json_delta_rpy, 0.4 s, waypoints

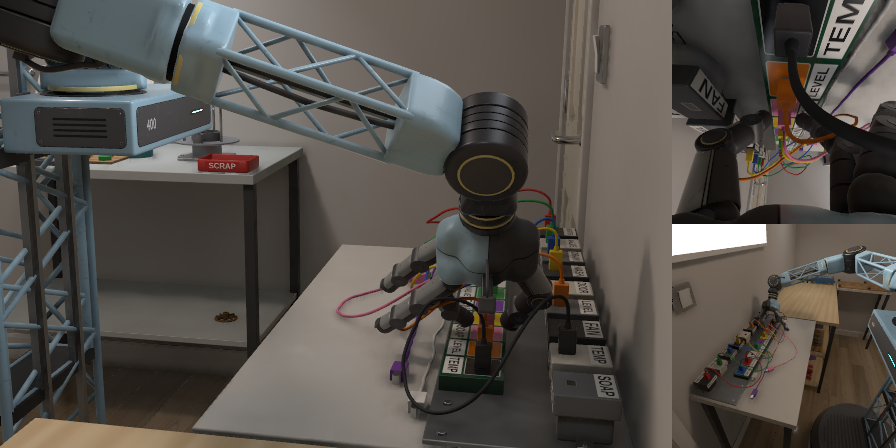R 677 -251 51, 3 57 -82, -100 3 -1, 31, tips 0 -28 176, 30 122 160, 0 26 178, -30 124 158. Base. Camera 673 -1274 394, -17 96 -22, 98 18 0

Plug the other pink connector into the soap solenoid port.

{"arm": {"position": {"x": -2.7, "y": -19.4, "z": 88.5}, "grip": 0.19, "thumb": {"thumb_x": 0.0, "thumb_y": 0.4, "thumb_z": -0.2}, "index": {"index_x": 0.0, "index_y": 4.2, "index_z": -4.2}, "middle": {"middle_x": 0.0, "middle_y": -1.3, "middle_z": 0.0}, "ring": {"ring_x": 0.0, "ring_y": 0.8, "ring_z": -0.8}}}
